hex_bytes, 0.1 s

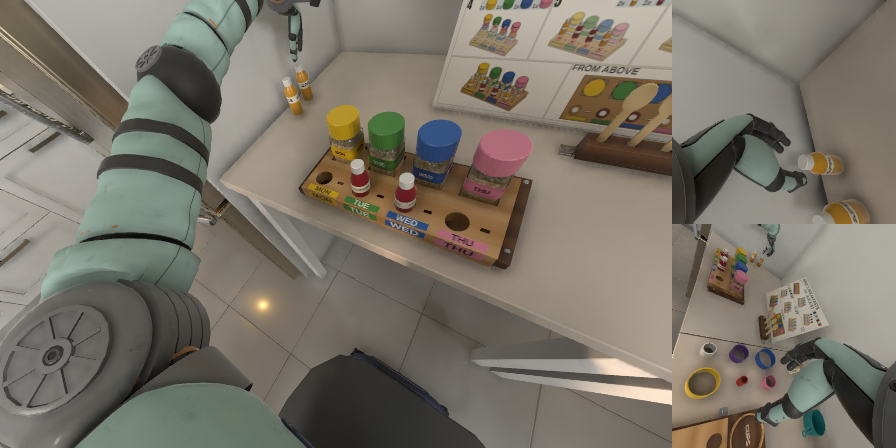R 600 59 -68, 0 100 0, -28 0 96, 64, tips 12 1 105, 18 78 105, 4 78 105. L -149 229 662, -24 97 0, -5 -1 -100, 39, tips 13 -13 105, 18 -65 106, 3 -65 105. Base. Head 33 40. Camera 1150, -17 84 52, 98 20 0

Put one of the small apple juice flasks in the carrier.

8008008008008008003458008008008008008008008008007F17EF8117F48037EE82D800800800800800800800800800800800800800800
